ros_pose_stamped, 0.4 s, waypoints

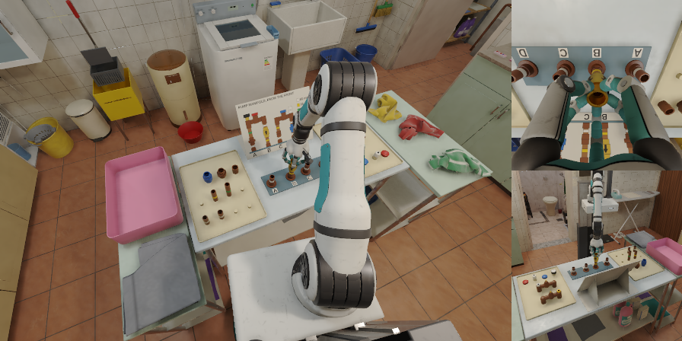R 592 -135 147, 0 0 -100, 69 73 0, 28, tips 0 -21 146, 21 -7 146, 14 18 146, -13 18 146, -20 -6 146. Base. Camera 14 171 978, 56 -12 -82, -20 -98 0
pose: {position: {x: 0.5924, y: -0.1354, z: 0.1469}, orientation: {x: -0.369, y: -0.930, z: 0.001, w: 0.001}}
gripper: {position: 0.0277}
thumb: {thumb_x: 0.0000, thumb_y: -0.0207, thumb_z: 0.1458}
index: {index_x: 0.0209, index_y: -0.0071, index_z: 0.1463}
middle: {middle_x: 0.0136, middle_y: 0.0180, middle_z: 0.1460}
ring: {ring_x: -0.0132, ring_y: 0.0180, ring_z: 0.1463}
little: {little_x: -0.0197, little_y: -0.0063, little_z: 0.1460}
base: {forward: 0.0000, left: 0.0000, turn_left: 0.000}

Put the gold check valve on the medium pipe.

pose: {position: {x: 0.5922, y: -0.1358, z: 0.1477}, orientation: {x: -0.369, y: -0.930, z: 0.000, w: 0.001}}
gripper: {position: 0.0293}
thumb: {thumb_x: 0.0000, thumb_y: -0.0218, thumb_z: 0.1458}
index: {index_x: 0.0219, index_y: -0.0071, index_z: 0.1463}
middle: {middle_x: 0.0136, middle_y: 0.0191, middle_z: 0.1460}
ring: {ring_x: -0.0142, ring_y: 0.0181, ring_z: 0.1463}
little: {little_x: -0.0208, little_y: -0.0063, little_z: 0.1460}
base: {forward: -0.0002, left: -0.0002, turn_left: 0.000}
